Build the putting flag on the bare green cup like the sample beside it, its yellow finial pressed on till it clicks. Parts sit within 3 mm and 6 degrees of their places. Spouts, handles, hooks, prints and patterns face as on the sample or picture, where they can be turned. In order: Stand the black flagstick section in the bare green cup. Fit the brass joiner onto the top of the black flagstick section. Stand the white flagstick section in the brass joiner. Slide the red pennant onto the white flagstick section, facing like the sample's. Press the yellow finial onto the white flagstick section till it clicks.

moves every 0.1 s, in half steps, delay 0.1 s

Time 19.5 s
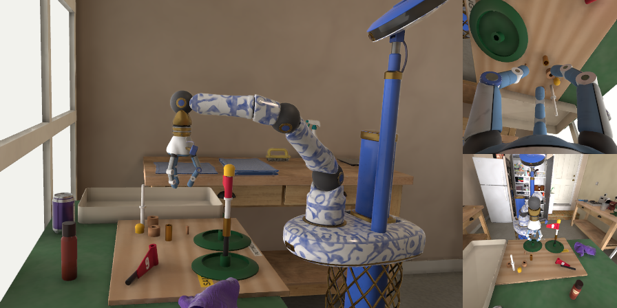C508 R464573597500600499400500499042t500471646i525514647m475514646e544520605

B509533493
B511539491
B513544490
B515549489
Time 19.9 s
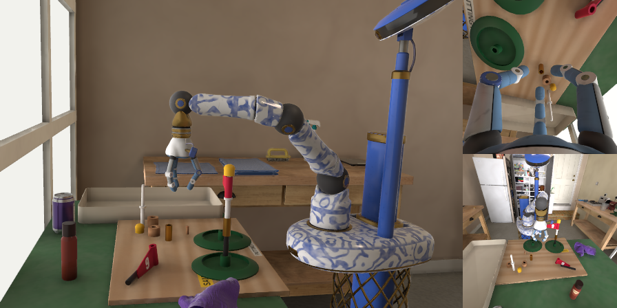C508 R465573587500600499400500501042t500471646i525514647m475514646e545520594

B516553488
B517557487
B518560486
B519563486
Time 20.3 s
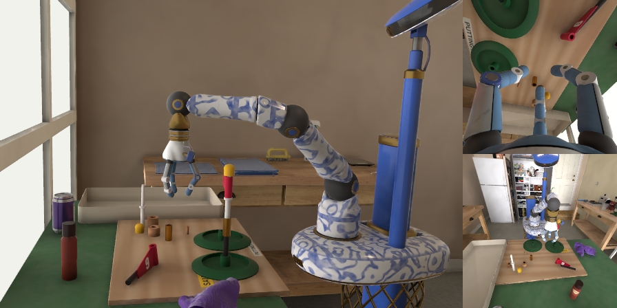C508 R465573569500600499400500504042t500471646i525514647m475514646e545520573

B519564485
B520566485
B520566485
B519564486
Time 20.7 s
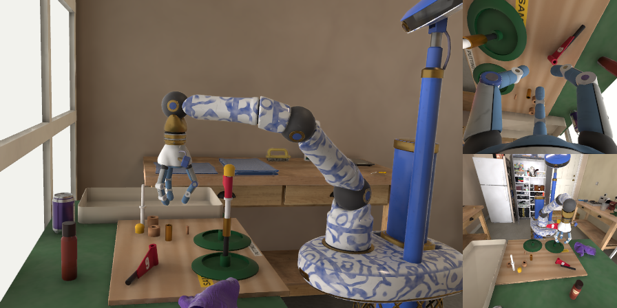C508 R465573543500600499400500509042t500471646i525514647m475514646e545520540

B519563485
B518561486
B518559487
B517555488
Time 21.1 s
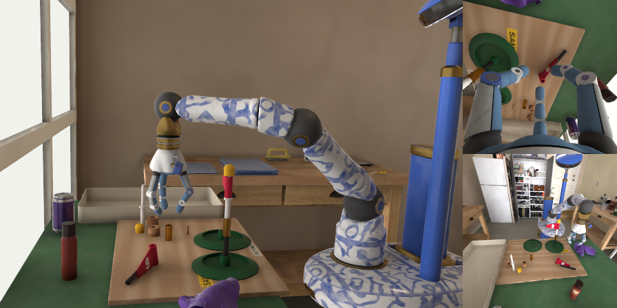C508 R463573524500600499401500513042t500471646i525514647m475514646e544520521

B515550488
B513547489
B512542490
B511536492
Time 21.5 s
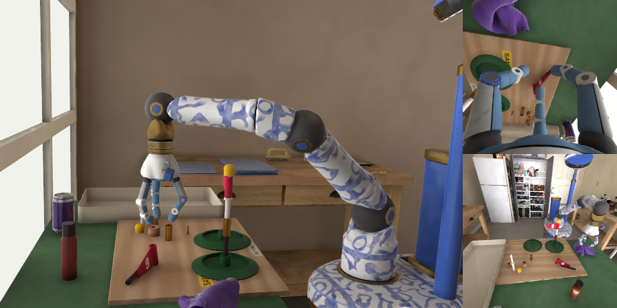C508 R461573506500600499401500517042t500471646i525514647m475514646e542520500

B509529494
B507523495
B504516496
B502509498
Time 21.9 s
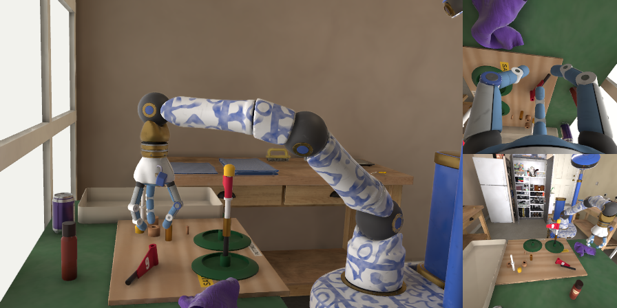C508 R460573494500600499402500519042t500471646i525514647m475514646e540520486

hold
hold
R489520518
R477542537
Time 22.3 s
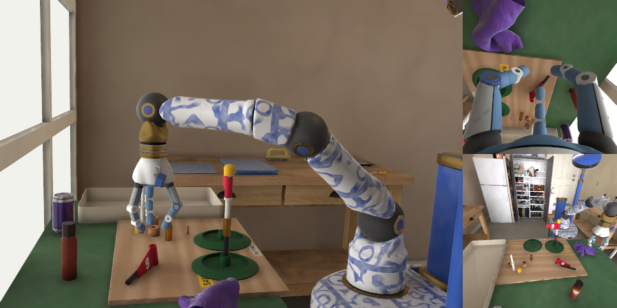C508 R460573493500600499402500519042t500471646i525514647m475514646e539520486

R463562557
R455574568
R454582575
R454586577
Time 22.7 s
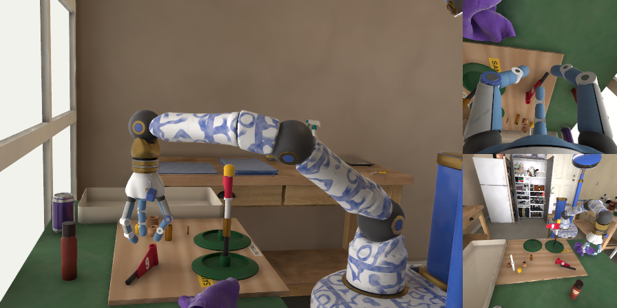C508 R451588506501600499402501519042t500471646i525514647m475514646e529529493

R456584572502498502500
R458580566e455562540
R467566550500500502500
R480548531
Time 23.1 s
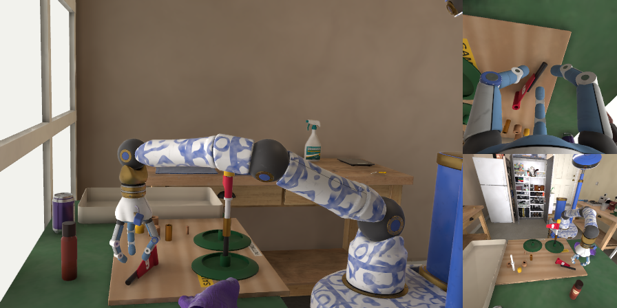C508 R442606521501600500402501518042t500471646i525514647m475514646e520541502

R491526514
hold
hold
hold
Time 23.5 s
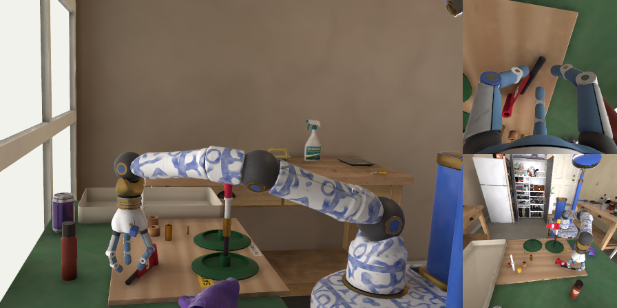C508 R440611524500600499402500519042t500471646i525514647m475514646e518543503

hold
hold
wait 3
R500518500
R498538500t500502500i497499500m502499500
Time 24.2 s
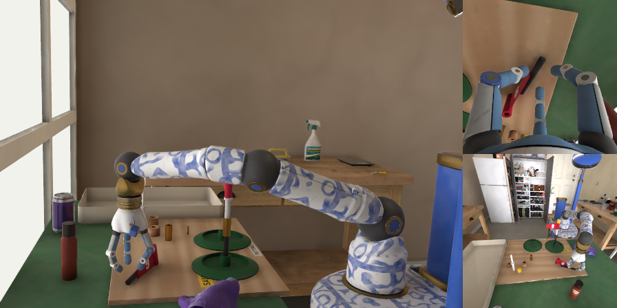C508 R440611524500600499402500519042t500471646i525514647m475514646e519543503

R496542501t500505500i496498500m504498500
R498532500i496498500
R500518500t500505500i496497500m504498500
Rt500505500i496497500m504497500
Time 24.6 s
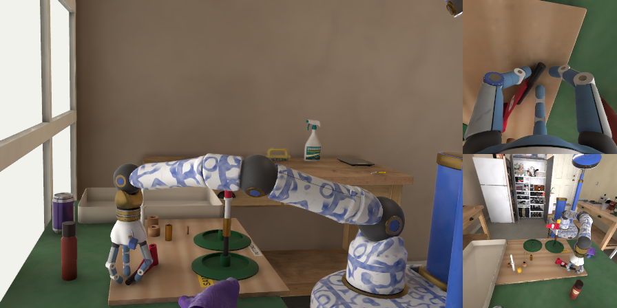C508 R440619524500600499402500519034t500475646i522513647m478513646e517546503

Rt500505500i496497500m504497500
Rt500505500i496498500m504497500
Rt500505500i496498500m504498500
Rt500505500i495498500m504498500
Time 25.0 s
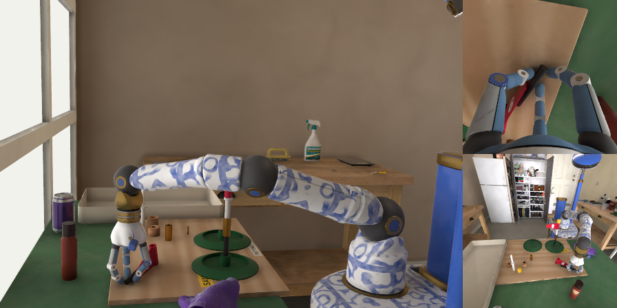C508 R440619523500600499402500519024t500481647i518510647m483510647e517547502

Rt500499500i495497500m501500500
Ri495497500
Ri495496499
Ri497498500m499500500
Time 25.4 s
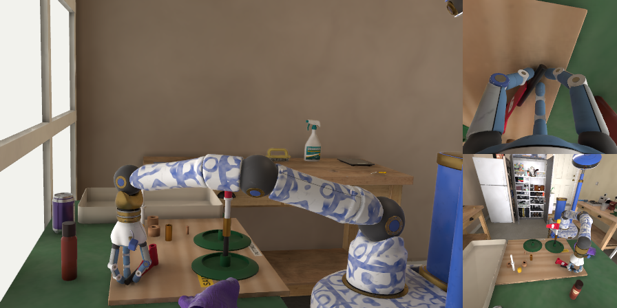C508 R440619523500600499402500519021t500480647i514509647m484510647e518546502

Rt500506497i495497497m505496497
Rt500511496i491494495m511493495
Rt500513494i488492492m514491492
R500498500t500512495m510493495
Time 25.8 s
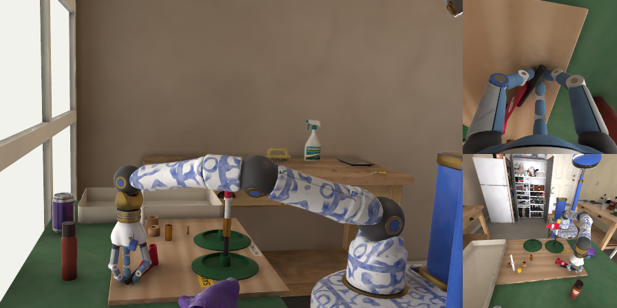C508 R440619524500600499402500519012t500482646i509508645m490508644e517547502

R500492500i490492493m508493495
R500488500i493493495
R500490500
hold
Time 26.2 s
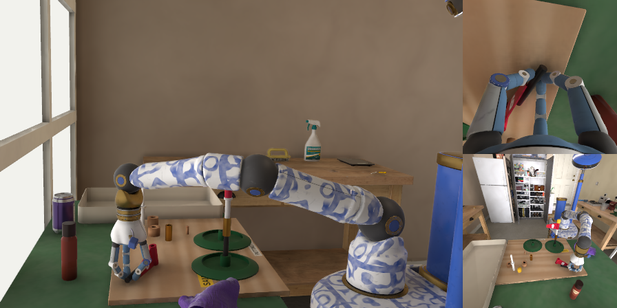C508 R440618523500600499402500519009t500482646i506507643m492507643e518546503

hold
hold
R498486500
R494470501
R494452501
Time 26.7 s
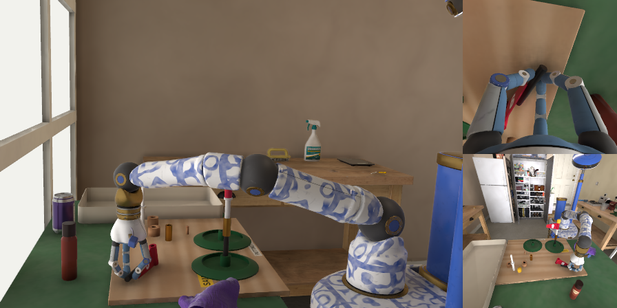C508 R439615524500600499402500519008t500483646i506507643m493507643e518545504

R496436501
R506424501
R516418501
R528418498500504500500e522456487
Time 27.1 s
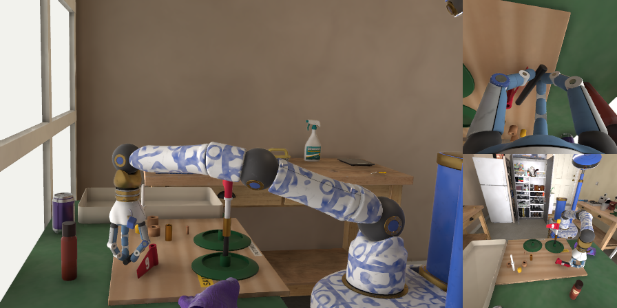C508 R439603524500600499402500519008t500483646i506507643m493507643e519542506

R536420499500510500500e528452478
R542424497500512500500
R547426499502512498500
R546432497502510498500
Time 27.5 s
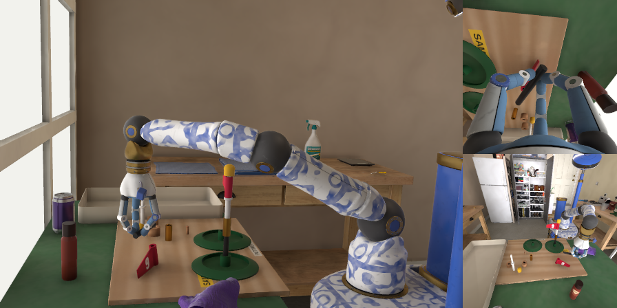C508 R448584523499600499403499525008t500483646i506507643m493507643e527528501

R542440497500510498500
R535454499
R524466499
R512482500502502500500
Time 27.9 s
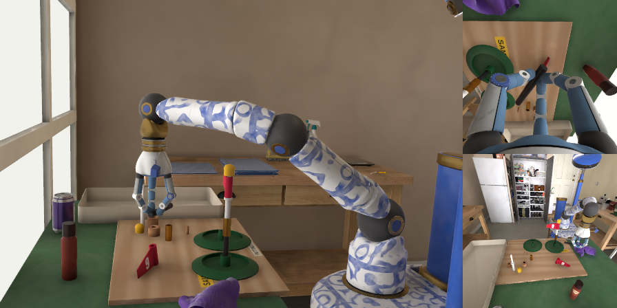C508 R455573523500600499405500530008t500483646i506507643m493507643e532521499

hold
hold
hold
hold
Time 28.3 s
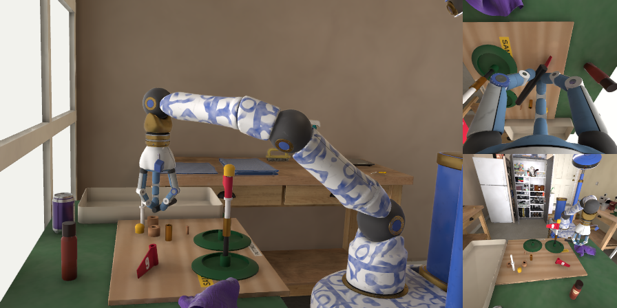C508 R457571523500600500405500531008t500483646i506507643m493507643e534520499

hold
B499498500
B497494501
B495489503
B493484504
